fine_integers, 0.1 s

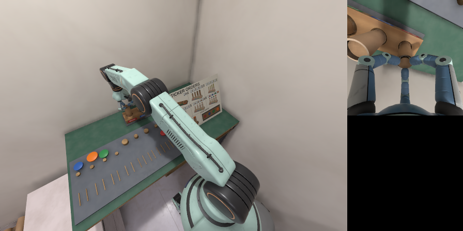R 669 133 129, 1 0 -100, 17 99 0, 23, tips 0 -20 132, 17 10 132, -17 9 132. Base. Camera 34 168 700, 53 -35 -77, -56 -83 0
66893,13267,12919,2681,31223,-2,2319,0,-2015,13205,1677,954,13203,-1688,945,13231,0,0,0

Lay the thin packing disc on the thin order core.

66898,13270,12923,2681,31220,-1,826,0,-1781,13079,1377,754,13103,-1288,845,13031,1,3,0
